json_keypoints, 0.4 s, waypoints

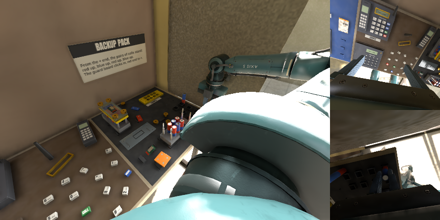R 211 -572 61, 1 0 -100, -99 10 -1, 17. L 467 105 283, 0 0 -100, 0 -100 0, 110. Base. Head -53 39. Camera 81 -68 438, 47 -62 -63, -80 -61 0
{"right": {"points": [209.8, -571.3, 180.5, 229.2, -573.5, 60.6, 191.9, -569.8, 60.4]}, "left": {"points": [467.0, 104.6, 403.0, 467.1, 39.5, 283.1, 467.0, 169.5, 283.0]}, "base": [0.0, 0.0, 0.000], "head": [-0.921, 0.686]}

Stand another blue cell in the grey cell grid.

{"right": {"points": [209.7, -571.3, 192.7, 225.0, -573.1, 72.8, 196.3, -570.3, 72.6]}, "base": [-0.2, 0.0, 0.000]}
